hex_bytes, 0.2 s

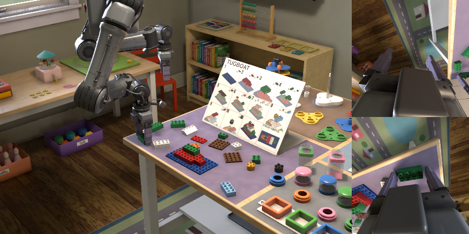R -165 931 1746, 0 100 0, -48 0 88, 76. L -80 812 2152, 0 100 0, 17 0 -99, 94. Base. Camera 952, -2 44 90, 100 3 0

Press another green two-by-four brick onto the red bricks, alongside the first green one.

803803809800800800300800800800800800800000800800800
